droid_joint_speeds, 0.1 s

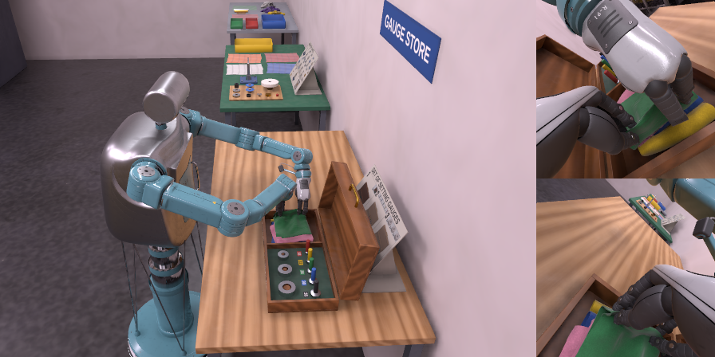R joints 79 14 -84 76 95 -57 -37, 484 49 74, -1 0 -100, -3 100 0, 0, tips 13 38 125, 23 50 126, 4 52 126. L joints 71 19 -63 64 86 -67 -45, 570 57 74, -1 0 -100, -20 98 0, 0, tips 16 -37 124, 25 -51 125, 5 -51 124. Torso joints 328. Base. Camera 524 -1389 1143, -5 84 -53, 100 6 0

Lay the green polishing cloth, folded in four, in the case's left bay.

[0.00, 0.00, 0.00, 0.00, 0.00, 0.00, 0.00, 1.00, -0.009, -0.130, 0.030, 0.006, 0.095, 0.020, 0.003, 0.096, 0.020, 0.00, 0.00, 0.00, 0.00, 0.00, 0.00, 0.00, 1.00, -0.005, 0.105, 0.030, 0.014, -0.086, 0.015, 0.005, -0.080, 0.020, 0.000, 0.000, 0.000, 0.00]
